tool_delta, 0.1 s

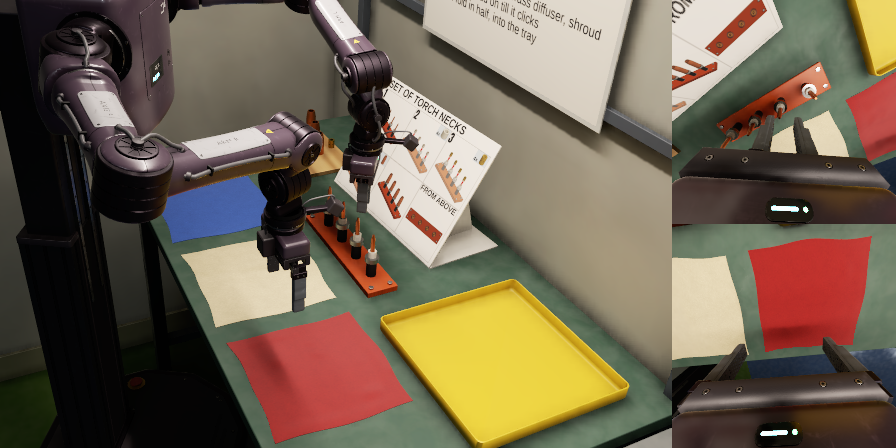R -61 809 1052, 0 100 0, 41 0 -91, 110. L 84 812 1339, 0 100 0, -18 0 -98, 27. Base. Camera 970, 2 54 84, 100 -3 0

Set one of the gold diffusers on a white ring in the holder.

R500499500500500500500 L474461502500500500500 B500500500
